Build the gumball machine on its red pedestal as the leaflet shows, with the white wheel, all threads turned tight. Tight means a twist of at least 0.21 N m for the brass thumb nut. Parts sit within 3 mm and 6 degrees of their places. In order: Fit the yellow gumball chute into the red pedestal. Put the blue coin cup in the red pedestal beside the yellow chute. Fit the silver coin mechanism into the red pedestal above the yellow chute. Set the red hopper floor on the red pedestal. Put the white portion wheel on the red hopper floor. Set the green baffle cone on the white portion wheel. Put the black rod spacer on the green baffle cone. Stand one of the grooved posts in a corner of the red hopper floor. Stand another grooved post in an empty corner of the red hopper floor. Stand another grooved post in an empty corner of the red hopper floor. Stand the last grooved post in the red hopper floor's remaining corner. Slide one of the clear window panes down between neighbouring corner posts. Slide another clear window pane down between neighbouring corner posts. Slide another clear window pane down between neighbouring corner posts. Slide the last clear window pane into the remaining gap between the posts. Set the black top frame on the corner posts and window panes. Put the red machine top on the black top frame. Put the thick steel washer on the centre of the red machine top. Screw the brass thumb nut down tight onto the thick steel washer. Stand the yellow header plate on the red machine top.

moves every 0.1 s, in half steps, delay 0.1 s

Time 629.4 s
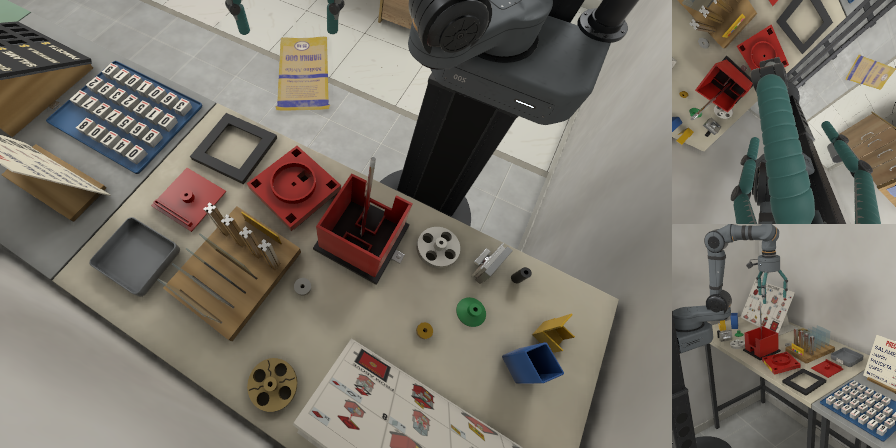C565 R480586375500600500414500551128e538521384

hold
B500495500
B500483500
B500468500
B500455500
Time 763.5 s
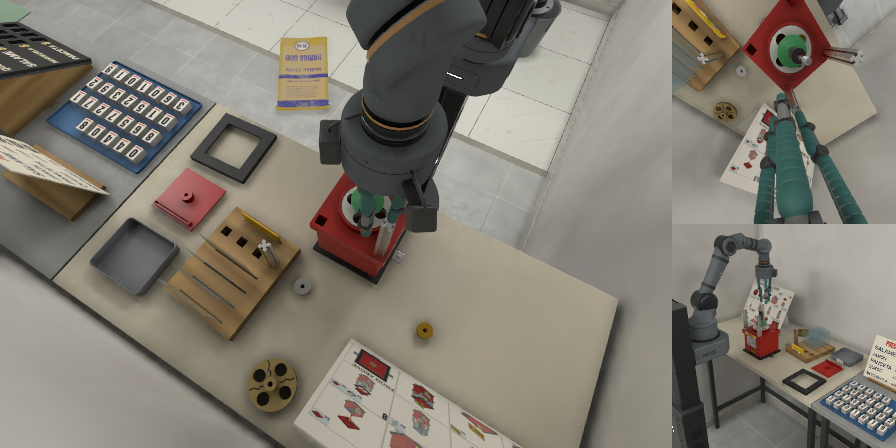C565 R504613307500600499554501584035e535532355

R396524508500502500500
R400530509500504500500
R402538508
R409550507499504502500
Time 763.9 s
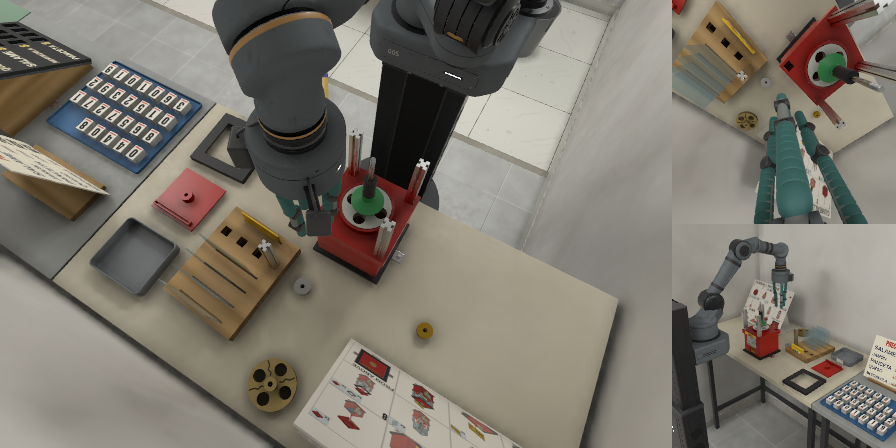C565 R481619309501600500556500583035e519538351

R417562508
R439570503499502502500
R460574501499502502500
R481564501
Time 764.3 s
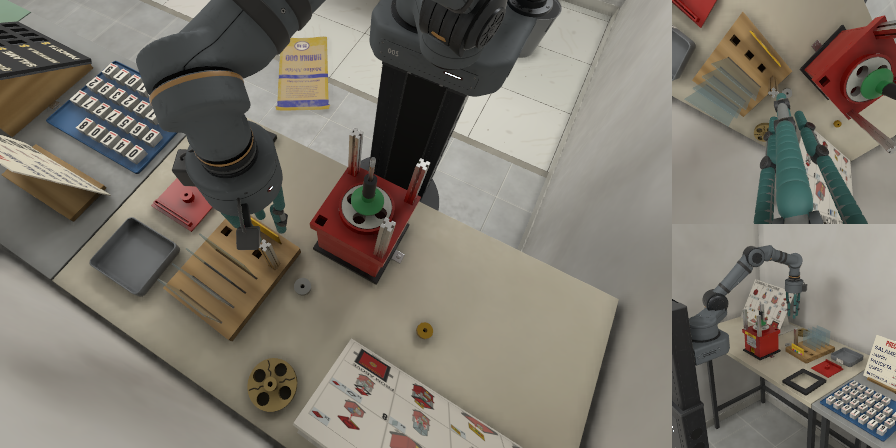C565 R465634310501600501558499582035e506546347

R496546501e498524493
R502522499
hold
hold
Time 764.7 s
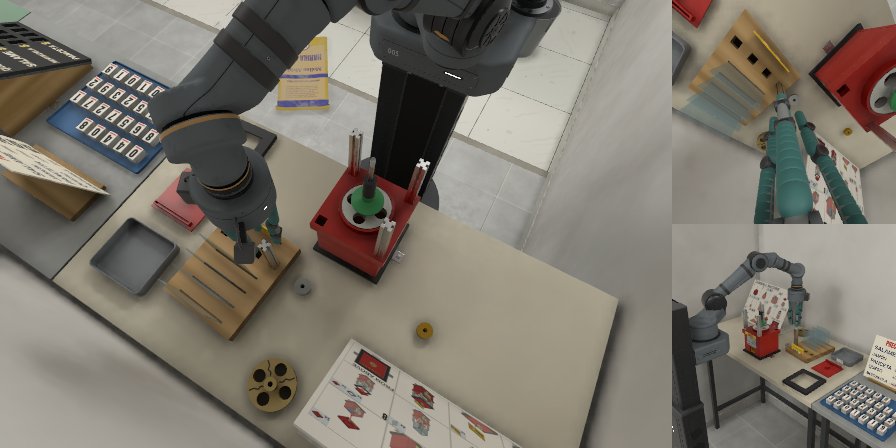C565 R463642310500600500558500582035e506550346

hold
hold
hold
hold
R500516500
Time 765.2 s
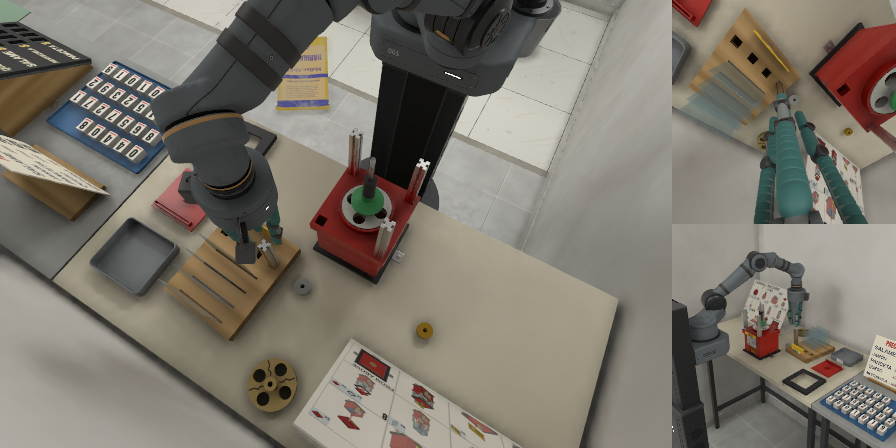C565 R463642310500600500558500581035e506550347

R500534500500502500500
R500544500
R498546499
R498538501
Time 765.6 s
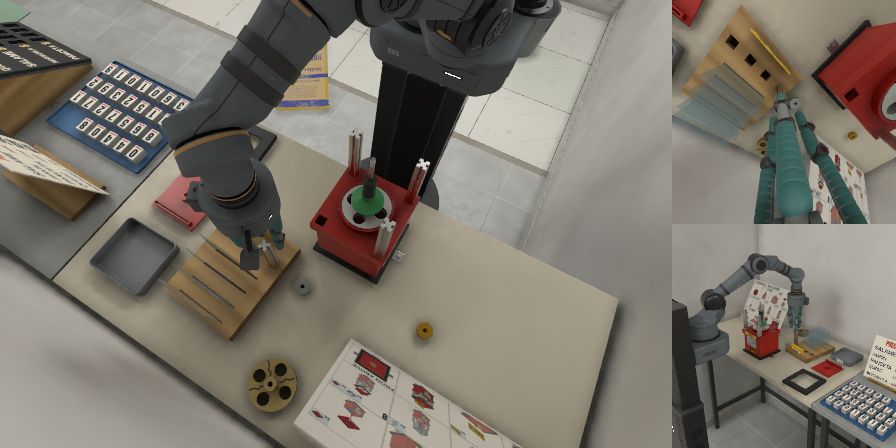C565 R463651310500600500559500581035e505554345

R499528502
R500514500
hold
hold
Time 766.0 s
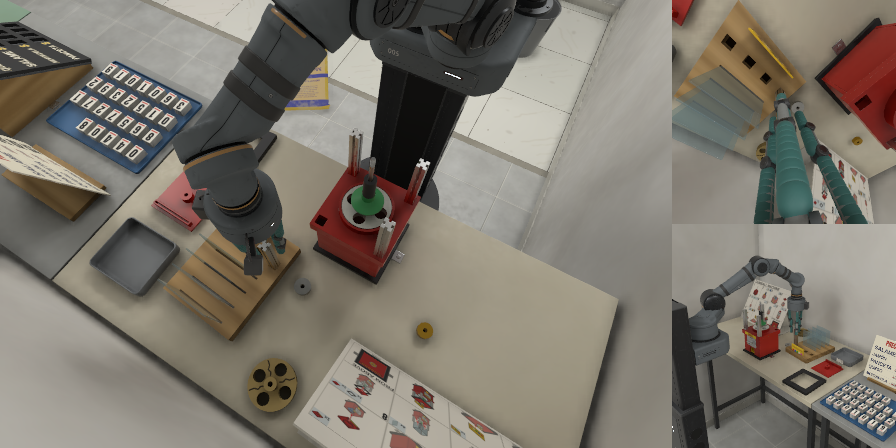C565 R463655310500600500559500581035e504555344

R500498500500500500465
hold
R500500500
hold
hold
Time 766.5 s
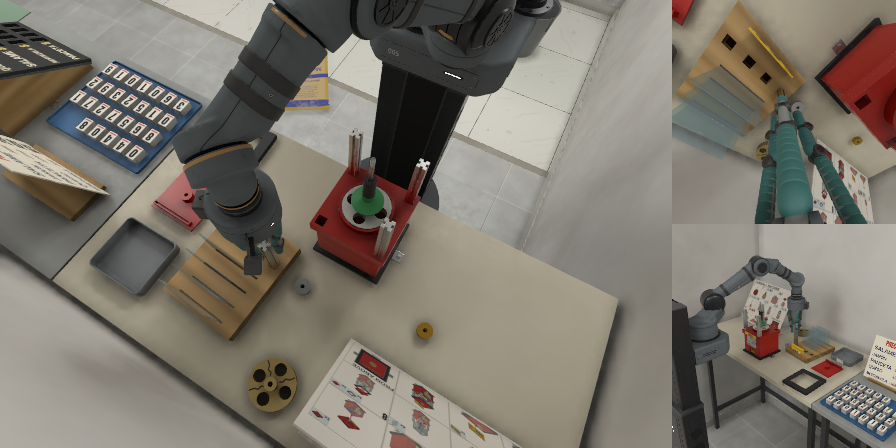C565 R463654310500600500559500581022e504555344

hold
hold
hold
hold
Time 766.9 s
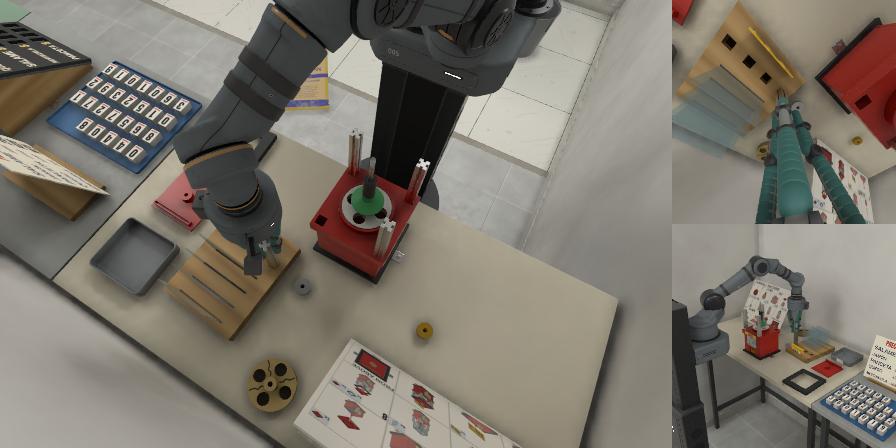C565 R463654310500600500559500581021e504555344

hold
hold
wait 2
R498500499
hold
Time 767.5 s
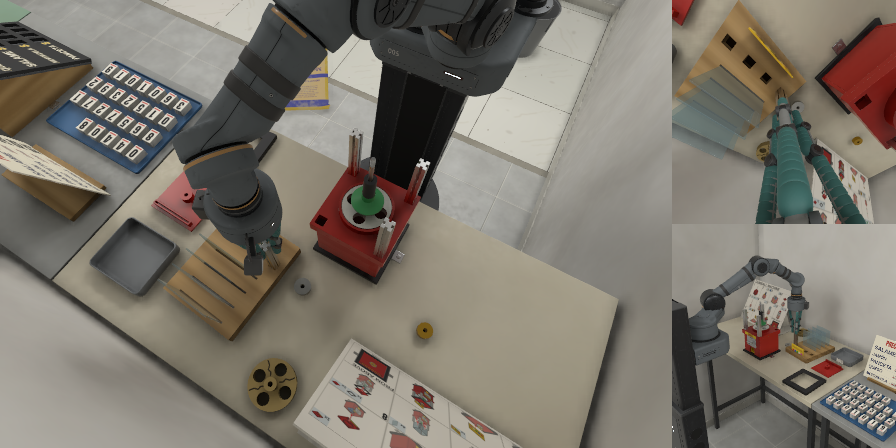C565 R463654310500600500559500581020e504555344

hold
R500480500
R500458500
R501440502502498494500
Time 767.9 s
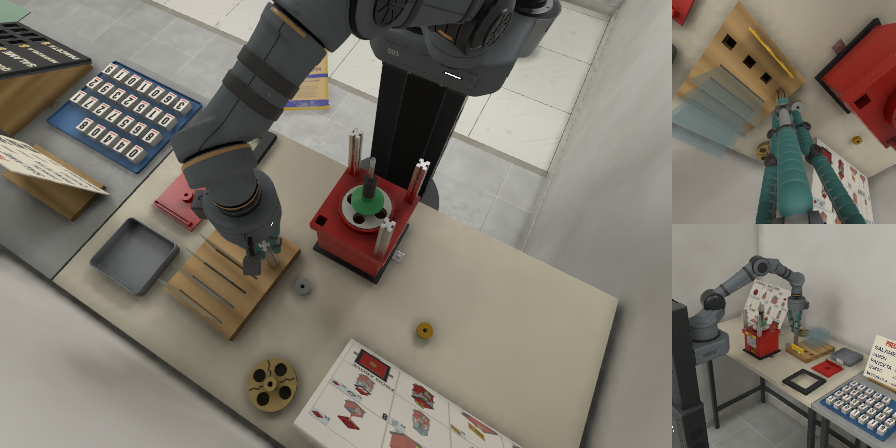C565 R463651310500600500559500581020e505553345

R505430504501498488500
R512420508503496482500
R523412515505496476500
R536412521505496474500
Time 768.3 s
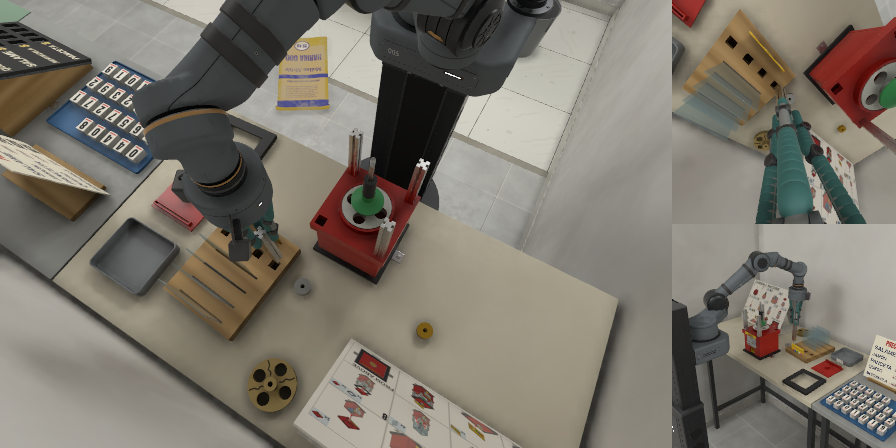C565 R465635311509600502556493582020e502547348

R547420526505496476500
R554434530504496478500
R556454530504496480500
R543484523505496483500
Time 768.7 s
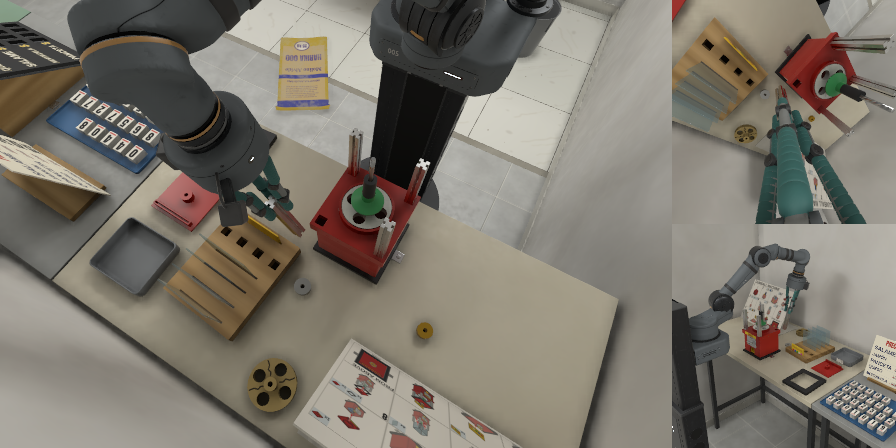C565 R475619317525597505552483584020e502540352

R527506514504498487500
R513510506
hold
hold
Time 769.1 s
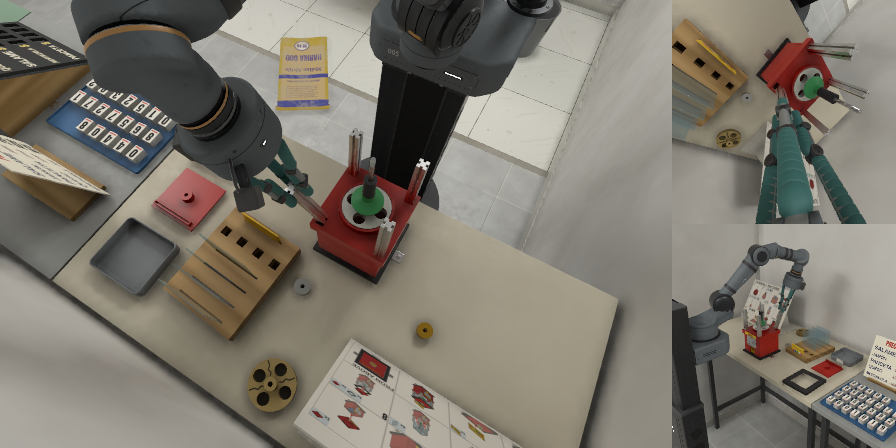C565 R480619320532594507549477584020e502540353

hold
hold
hold
hold
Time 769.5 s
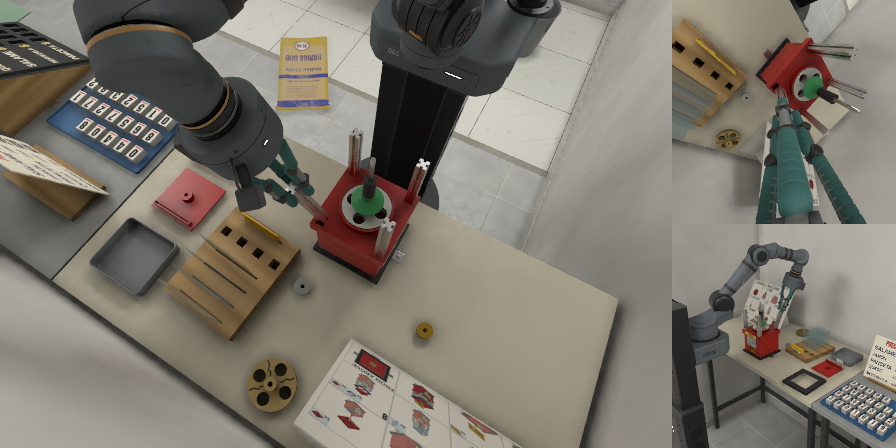C565 R480619320532594507549477584020e502540352

hold
hold
R500508500
R502514501
R502514501
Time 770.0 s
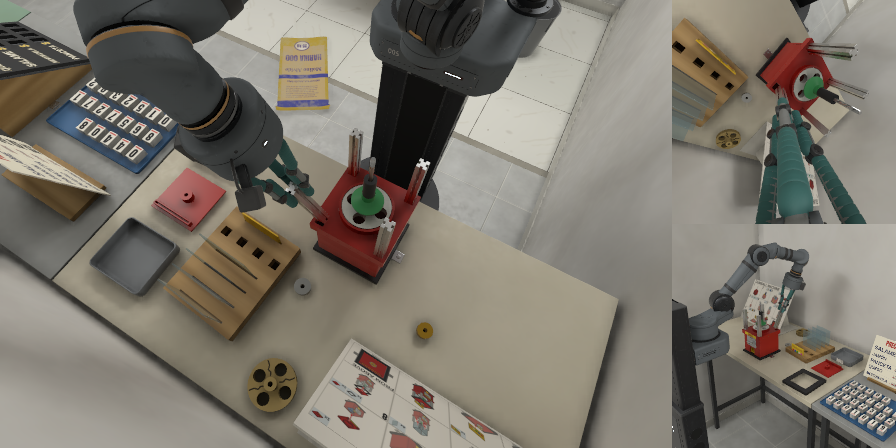C565 R480620320532594507549477584020e502541352

R498510499
R492506500
R488504499
R488502497499500504500
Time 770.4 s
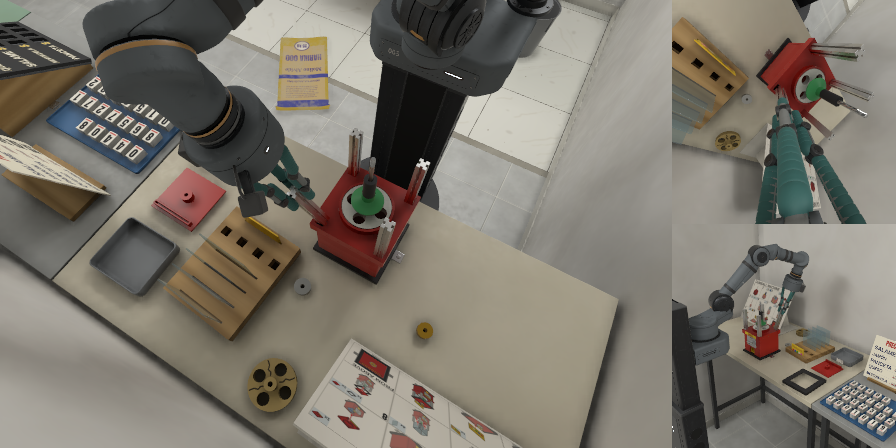C565 R480622320532594507549477584020e500542352

R494500498498498506500
R506498500496498513500
R515498504494500521500
R521498506495500526500
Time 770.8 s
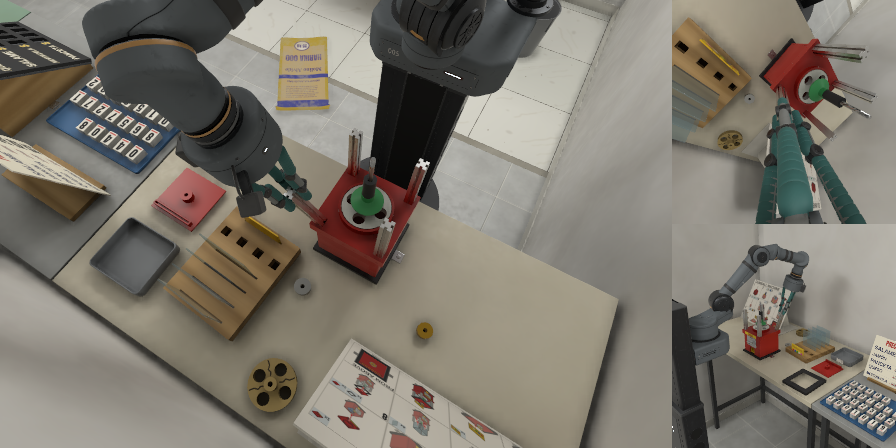C565 R480622320527596505550482585021e507538354

R524498505495500524500
R522500504496500520500
R520502504497500518500
R517502505498500514500
